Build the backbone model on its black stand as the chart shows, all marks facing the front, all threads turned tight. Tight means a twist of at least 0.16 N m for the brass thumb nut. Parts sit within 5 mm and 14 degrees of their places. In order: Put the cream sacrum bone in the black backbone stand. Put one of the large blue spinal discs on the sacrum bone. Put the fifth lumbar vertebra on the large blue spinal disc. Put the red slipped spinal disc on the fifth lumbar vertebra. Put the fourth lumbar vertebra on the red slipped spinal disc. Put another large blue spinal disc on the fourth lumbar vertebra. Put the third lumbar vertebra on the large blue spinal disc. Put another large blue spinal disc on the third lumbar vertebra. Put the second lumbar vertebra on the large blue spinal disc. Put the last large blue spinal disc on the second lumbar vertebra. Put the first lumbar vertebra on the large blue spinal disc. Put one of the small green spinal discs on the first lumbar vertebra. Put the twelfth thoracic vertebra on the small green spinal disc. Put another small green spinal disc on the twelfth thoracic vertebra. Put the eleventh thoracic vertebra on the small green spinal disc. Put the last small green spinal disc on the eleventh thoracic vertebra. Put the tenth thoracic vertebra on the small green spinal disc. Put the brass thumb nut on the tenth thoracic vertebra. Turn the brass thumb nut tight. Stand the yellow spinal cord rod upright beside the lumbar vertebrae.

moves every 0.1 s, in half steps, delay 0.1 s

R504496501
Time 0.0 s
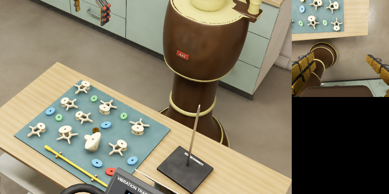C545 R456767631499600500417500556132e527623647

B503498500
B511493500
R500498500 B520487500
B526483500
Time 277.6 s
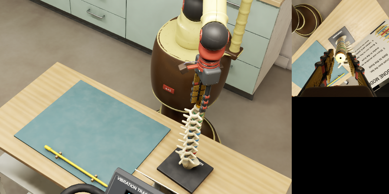C545 R559757504500600500538500408037e565664606

R499496502501384498500
R499496504500408500500
R499496504500452500500
R499496504498486499500
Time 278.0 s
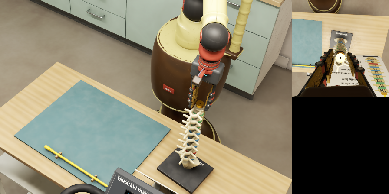C545 R559758504500600501592500460037e565664606

hold
R499496504500500500477
hold
hold
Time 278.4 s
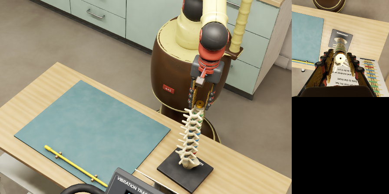C545 R559757504500600500594500466037e565664606

hold
hold
hold
hold
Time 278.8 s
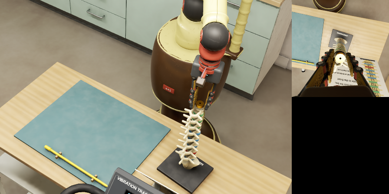C545 R559757504500600501594500466029e565664606

hold
hold
hold
R498496503500524500500
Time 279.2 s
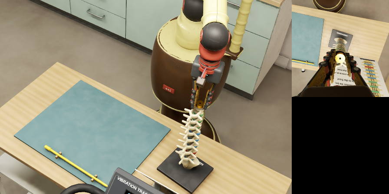C545 R559757504500600500594500466024e565664606

R498496503499568502500
R498496503499604502500
R498498503499618502500
R498498503499618502500
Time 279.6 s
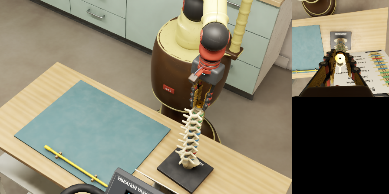C545 R559757504500600500574500433024e565664606

R497498505499618502500
R497498505500618500500
R497498505500620500500
R497498505502620501500
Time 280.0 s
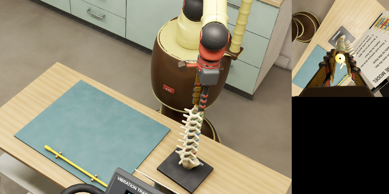C545 R559758504500600500501500400024e565664607

R497498505501618503500
R498498506501618503500
R498498506499618502500
R498498506500620500500
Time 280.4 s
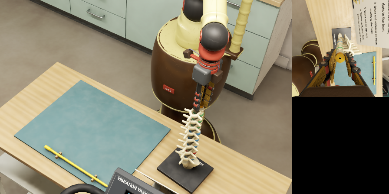C545 R559758504500600500427500431024e565664606

R498498506500618500500
R498498506502618501500
R498498506501618503500
R498498506499620502500
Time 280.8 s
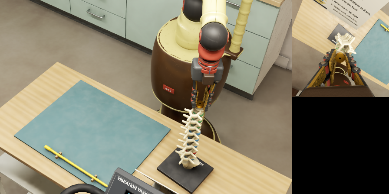C545 R559758504500600500400500506024e565664606

R498498506499620502500
R499498504500618500500
R499498504500618500500
R499498504499618502500
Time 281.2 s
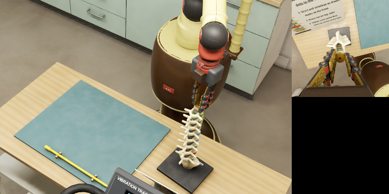C545 R559758504500600500437500578024e565664607

R499498504501618503500
R499498504500618500500
R499498504500618500500
R499498504499618502500
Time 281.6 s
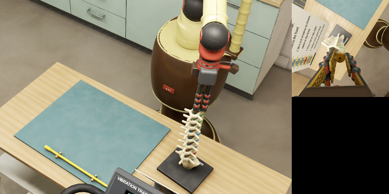C545 R559758504500600500515500599024e565664607

R499498504501618503500
R499498504499618502500
R499498504499616502500
R498498503500592500500
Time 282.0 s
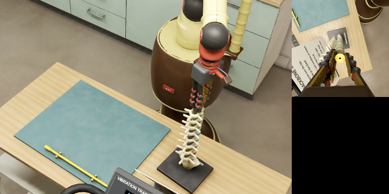C545 R559758504500600500583500556024e565664606

R498498503500550500500
hold
hold
hold
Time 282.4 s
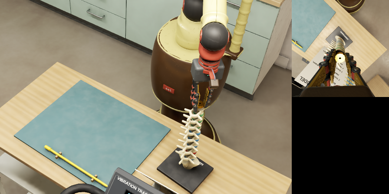C545 R559758504500600500599500517024e565664606

R498498503500498500513
hold
hold
hold
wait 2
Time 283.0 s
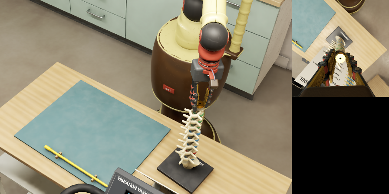C545 R559758504500600500598500518034e565664606

R502496504
hold
R499496504500476500500
R498496503500432500500
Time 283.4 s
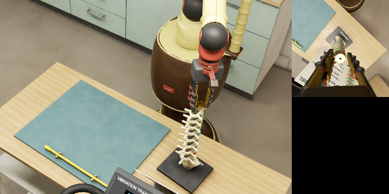C545 R559758504500600500598500518037e565664606

R498496503500398500500
R499496504500384500500
R499496504500382500500
R499496504501382498500
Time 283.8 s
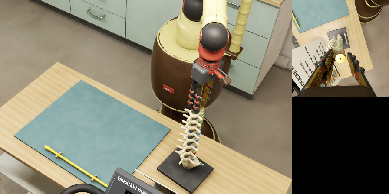C545 R559758504500600500563500578037e565664607

R499496502501384498500
R499498502501384498500
R499496502500382500500
R499496504500382500500
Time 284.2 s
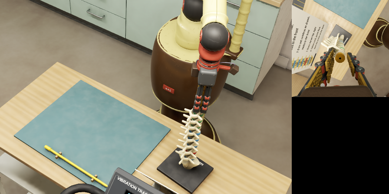C545 R559758504500600500486500599037e565664606

R499496504501382498500
R498496503501384498500
R499496502501384498500
R499496502501382498500
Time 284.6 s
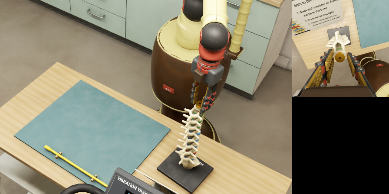C545 R559758504500600500424500565037e565664606

R501498503501382498500
R499496504498384499500
R499496504498384499500
R499496504500382500500
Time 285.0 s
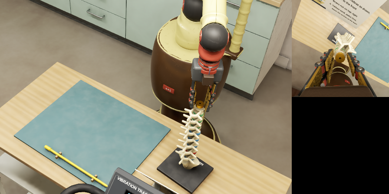C545 R559758504500600500402500479037e565664607

R501498503501382498500
R502498501501382498500
R499496502500384500500
R499494504500384500500
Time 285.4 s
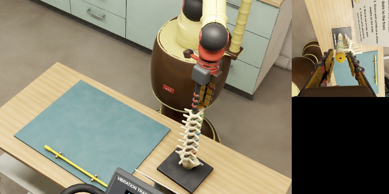C545 R559758504500600500441501420037e565664606

R499494504500382500500
R499496504501382498500
R501498503501382498500
R499498504499384497500
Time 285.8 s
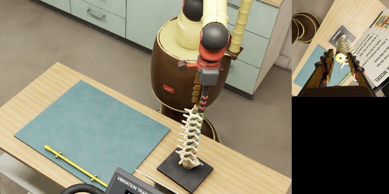C545 R559758504500600500519500402037e565664606

R499496504499384497500
R499494504500384500500
R501496503500406500500
R501498503500450500500
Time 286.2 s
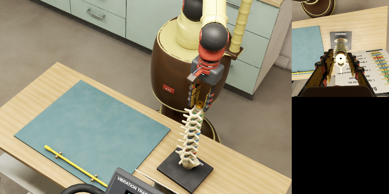C545 R559758504500600500584500446037e565664606

hold
R498496503
R498494503498502499477
hold
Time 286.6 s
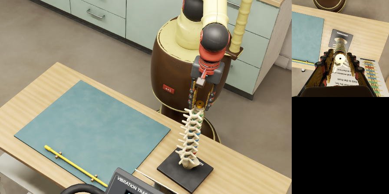C545 R559758504500600500594500466037e565664606

R499496504500500500500
hold
hold
hold
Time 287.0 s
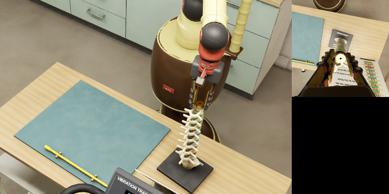C545 R559758504500600500594500466027e565664606

hold
hold
R498496503500524500500
R498496503500566500500
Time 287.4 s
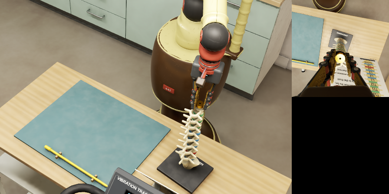C545 R559758504500600500594500465024e565664606

R498496503499600502500
R498496503499612502500
R498496503499614502500
R498496503499614502500
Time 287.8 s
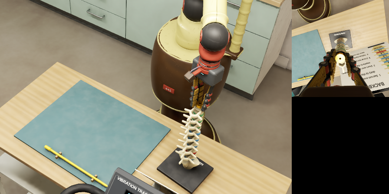C545 R559758504500600500552500415024e565664606

R497496505499616502500
R497496505499616502500
R497496505500614500500
R497496505500614500500
